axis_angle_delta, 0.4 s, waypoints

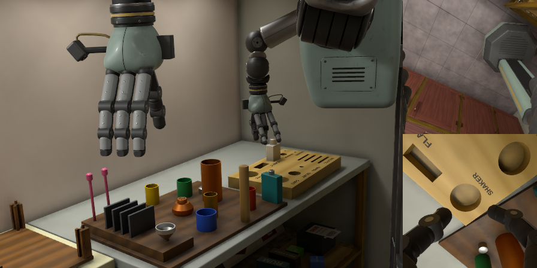R 312 -547 166, -1 3 -100, -51 86 3, 38, tips 0 -29 145, 23 102 129, 0 27 147, -23 99 133. L 334 449 432, 0 0 -100, 0 -100 0, 126, tips 0 76 145, 23 -74 147, 0 -74 147, -23 -74 147. Base. Camera 70 1122 599, 25 -94 -24, -97 -24 -5

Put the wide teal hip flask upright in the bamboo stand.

right position: -1.1 3.5 -0.2; rotation: 0.00 0.00 1.00 27.2; gripper: 3.8; thumb: 0.0 0.0 0.0; index: 0.0 0.0 0.0; middle: 0.0 0.0 0.0; ring: 0.0 0.4 -0.3
left position: 0.0 0.0 0.0; rotation: -0.44 -0.90 -0.03 0.1
base: 0.0 0.0 0.0
